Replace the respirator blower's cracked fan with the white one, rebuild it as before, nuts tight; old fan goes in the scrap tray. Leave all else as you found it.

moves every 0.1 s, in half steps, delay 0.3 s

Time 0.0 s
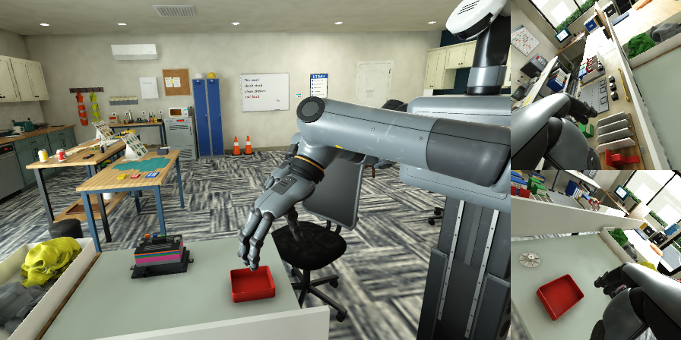C516 R521597485500600501413500451096t517487622i529606624m506607625r482607621e627569514 L505570362500600501588499548096t517513622i529394623m506393625r482393621e594525313

hold
R499502493t500506502i499494501m500494500r501494500
R496508483t500511502i499489501m500488500r501488500
R493518465t500511501i499489501m500488500r501488500
R487530443500498500500t500512500i499488500m500488500r501489500
R482540423t500510500i499488500m500488500r501488500
R478550407499498502500t500511500i499489500m500488500r501488500
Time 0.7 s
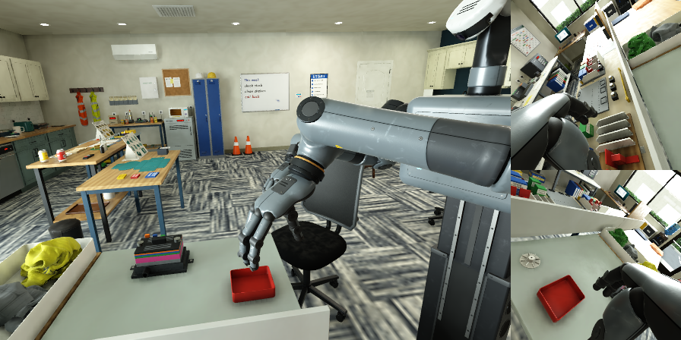C516 R521598482500600501413500452087t517495624i528597625m506599625r483598621e626569514 L505570362500600501588499548096t517513622i529394623m506393625r482393621e594525313

R476554395499496502500t500513500i499489500m500488500r501488500
R477554393t500511500i499489500m500488500r501488500
R477556393498496499500t500510500i500495500m500495500r500495500
R477556393t500502500i500495500m500495500r500495500
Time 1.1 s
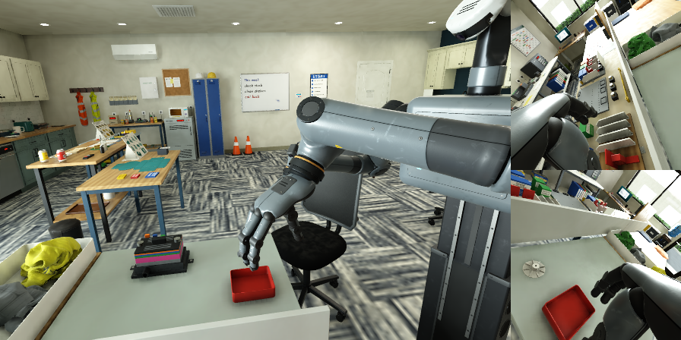C516 R517608464500600501413500450060t517508624i527584625m506584625r484584621e619575512 L505570362500600501588499548096t517513622i529394623m506393625r482393621e594525313

R477556393499496502500t500502500e452548439
R478556391499496502500m500499500
R478554391t500511498i499493499m500497499
R477554393497498501500t500502500i500499500m500499500
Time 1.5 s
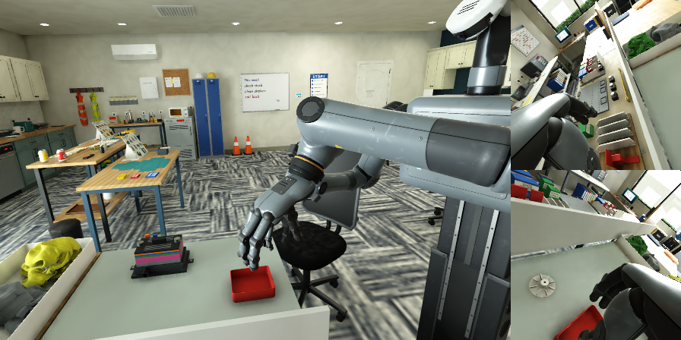C516 R511621441501600501415501448041t517517624i526575625m506576625r485576621e606584504 L505570362500600501588499548096t517513622i529394623m506393625r482393621e594525313

R478558400497496501500i500501500
R481560410
R486564434500498500500
R492570462
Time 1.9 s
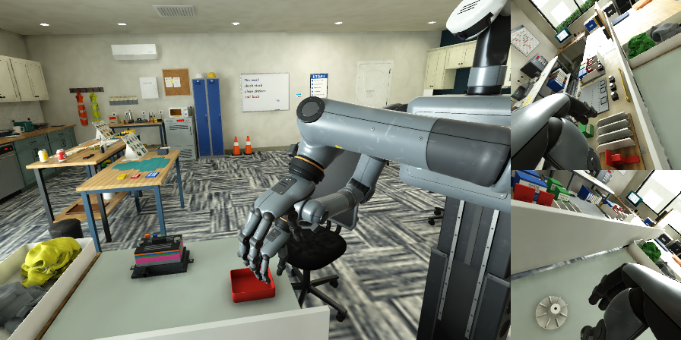C516 R506634417500600500416500446033t517522623i526571625m506573624r485574621e596593489 L505570361500600501588499548096t517513622i529394623m506393625r482393621e594525313

R496562488
R500544500497500501500
R501524503
hold
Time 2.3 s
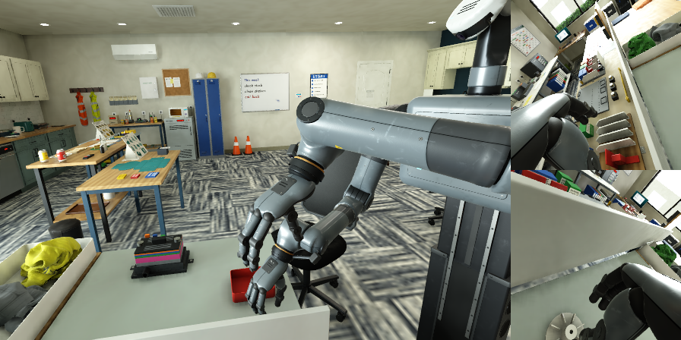C516 R503649405501600501417501444037t517520624i526574625m506574625r485574621e590597477 L504570361500600501588499548096t517513622i529394623m506393625r482393621e594525313

R500502500
hold
hold
R499506502
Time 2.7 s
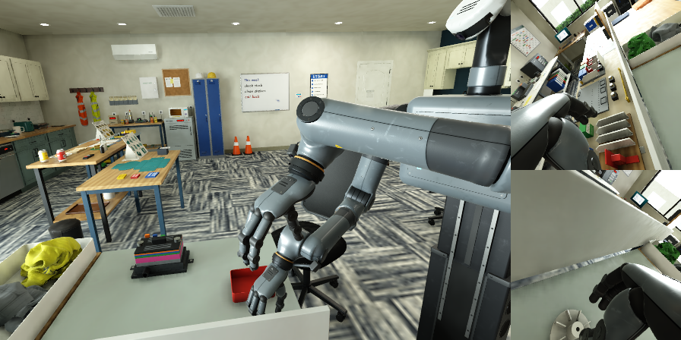C516 R503653405500600500417500444037t517520624i526574625m506574625r485574621e591597476 L505570362500600501588499548096t517513622i529394623m506393625r482393621e594525313

R500516504
R500530504
R500546504
R500548504
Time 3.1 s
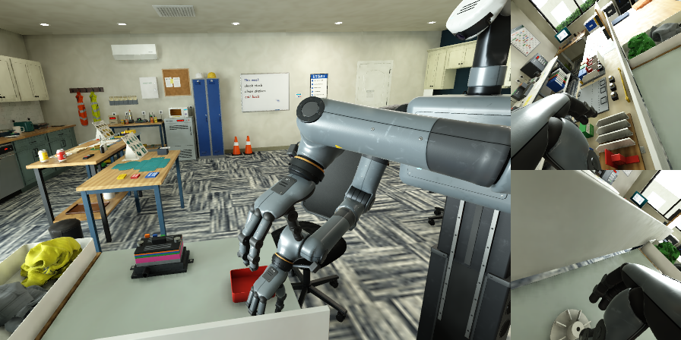C516 R503655405500600500417500444037t517520624i526574625m506574625r485574621e591597476 L505570362500600501588499548096t517513622i529394623m506393625r482393621e594525313

R500542504
R499532502
R500522500
R501514498
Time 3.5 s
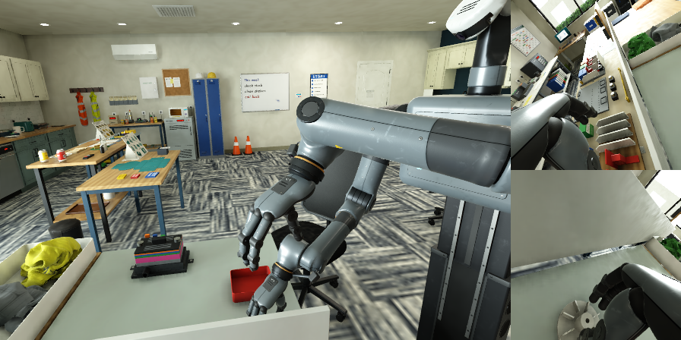C516 R503665407500600500417500444037t517520624i526574625m506574625r485574621e591598474 L504570361500600501588499548096t517513622i529394623m506393625r482393621e594525313

hold
hold
Rt500501500
Rt500502500i500499500m500499500r500499500
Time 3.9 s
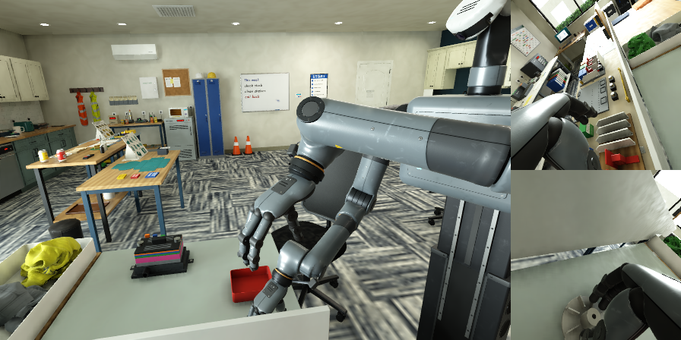C516 R503668406500600500417500444038t517519624i526574625m506574625r485574621e591598473 L505570362500600501588499548096t517513622i529394623m506393625r482393621e594525313

Rt500507500i499494500m500494500r501493500
R501500503t501512500i499488500m500488500r501488500
Rt501513500i499488500m500488500r501488500
Rt501503499i500499499m500499499r500495500
Rt501504498i500500499m500501499r500498500
Rt501507497i500499498m500500498
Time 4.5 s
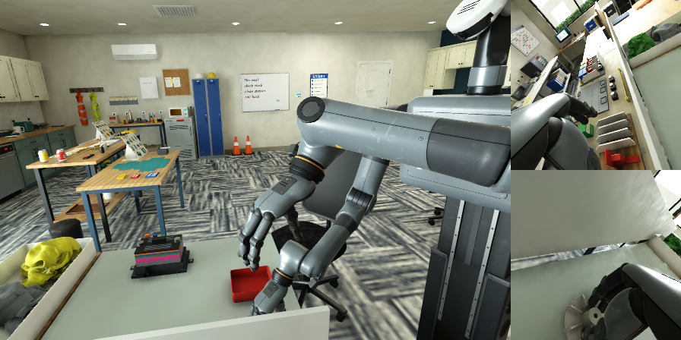C516 R503667407500600500417500444019t517528624i525564625m506564625r486564621e591598473 L505570362500600501588499548096t517513622i529394623m506393625r482393621e594525313

Rt500505499i500497500m500498500r500498500
Rt500501500i500499500
Rt500501500i500499500m500498500
Rt500503499i500498499
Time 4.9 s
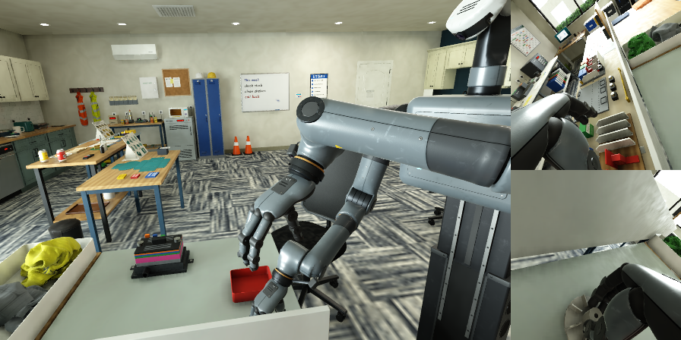C516 R503668407500600500417500444016t518532622i525564624m506566624r486562621e591598473 L505570362501600501588499548096t517513622i529394623m506393625r482393621e594525313

Rt500503500i500499500
Rr500499500
Rt500504499i500498500m500498499
R500494500t500505498i500497499m500497499
R500482500
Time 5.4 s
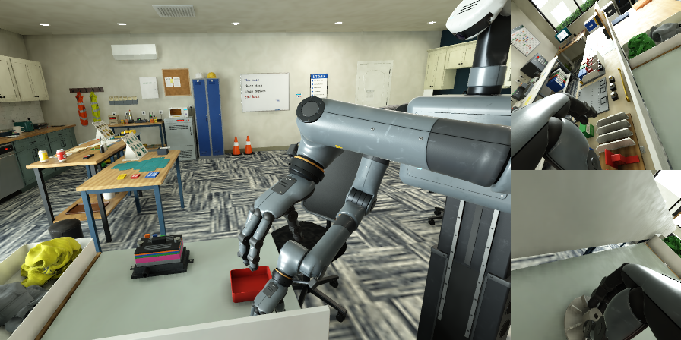C516 R503668407500600500417500445016t517531623i525563624m506565625r486560621e591598473 L505570362500600501588499548096t517513622i529394623m506393625r482393621e594525313

R500464500t500506499i500497499m500496499r500499500
R500444500t501506499
R500434506
R500434515500502500500
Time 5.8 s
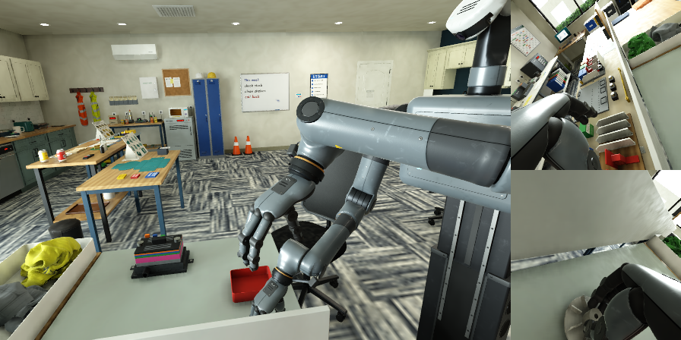C516 R503666407500600500417500444016t517531622i525562624m506565624r486559621e591598474 L504570362501600501588499548096t517513622i529394623m506393625r482393621e594525313

R496450542500506500500
R491472574501512498500
R489490599501516498500t501507498i500497500
R488498612500518500500t500506499
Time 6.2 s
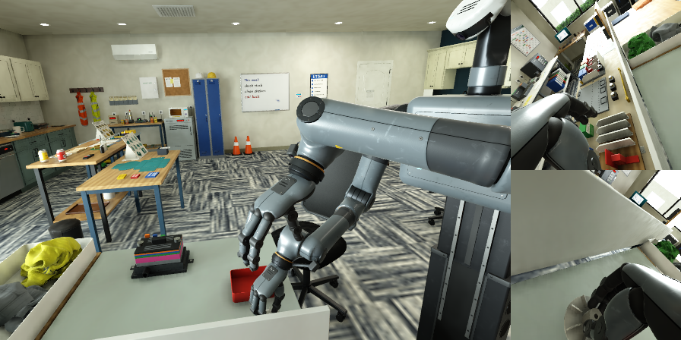C516 R503653408500600500416500445015t517532623i525562624m506565625r486559621e592597478 L505570361501600501588499548096t517513622i529394623m506393625r482393621e594525313

R489502617500518500500
R489502617500518500500
R488502614500518500500
R488502614502518501500t501507498i500496499m500495499r500499500
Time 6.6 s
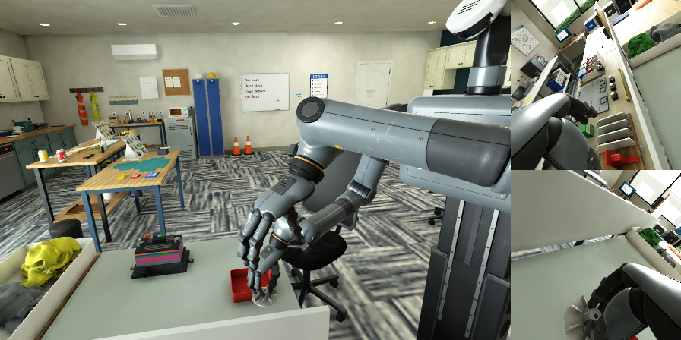C516 R501649428500600500411500455015t517532623i525562624m506565625r486559621e597594487 L504570362501600501588499548096t517513622i529394623m506393625r482393621e594525313

R488502614503520499500
R490502615501520498500
R490502615500518500500
R489502617500518500500
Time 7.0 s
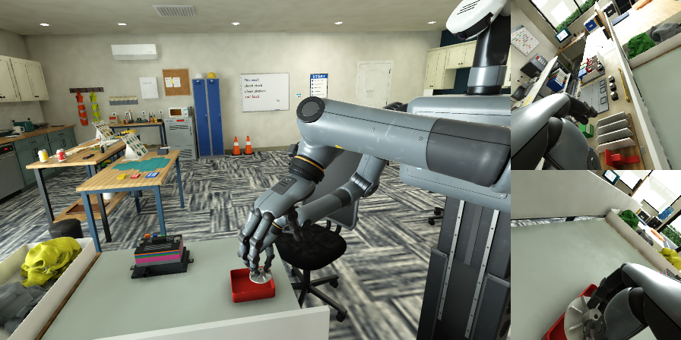C516 R498649453500600500406500467015t517531623i525562624m506565625r486558621e603589497 L505570362500600501588499548096t517513622i529394623m506393625r482393621e594525313

R488502614502518501500
R488504612502518501500
R490514591500516500500t501509498
R494530562501510498500t501508498i500497499
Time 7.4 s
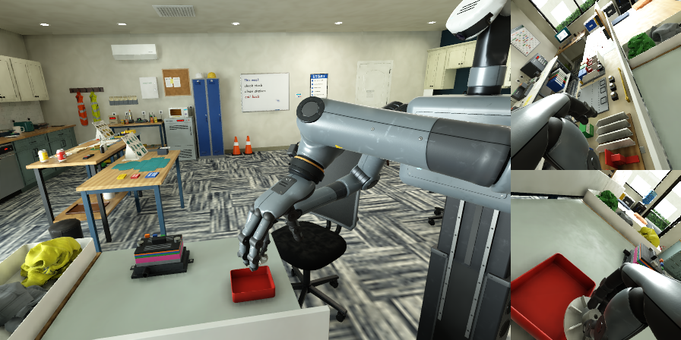C516 R496649479500600499402500481015t517531623i525562624m506564625r486558621e605585504 L505570362500600501588499548096t517513622i529394623m506393625r482393621e594525313

R497546533502506501500
R498560510502502501500
R501560498
R501550498500500500500
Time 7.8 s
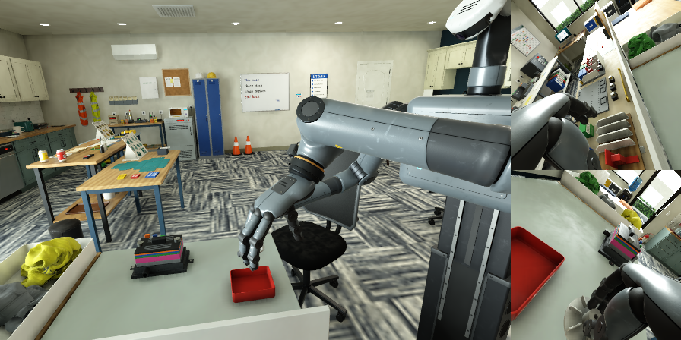C516 R494652499500600500400500492015t517532623i525562624m506564625r486558621e604582507 L505570362500600501588499548096t517513622i529394623m506393625r482393621e594525313

R501536498
R501524498
R500512500
hold
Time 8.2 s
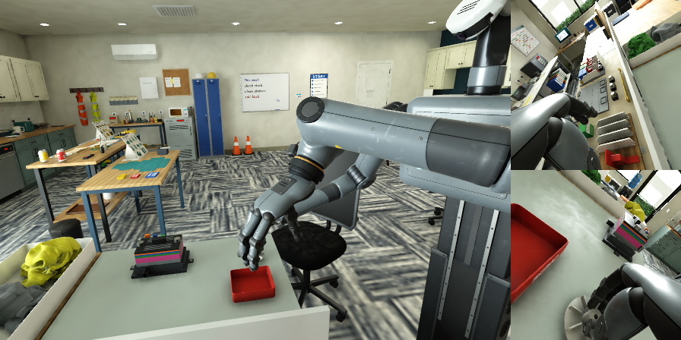C516 R494665501500600500400500494015t517532623i525562624m506564625r486558621e601586502 L504570361500600501588499548096t517513622i529394623m506393625r482393621e594525313

Rt501510497i500496499
Rt501512497
Rt501511497
R502508501t501505499i500498500m500498500
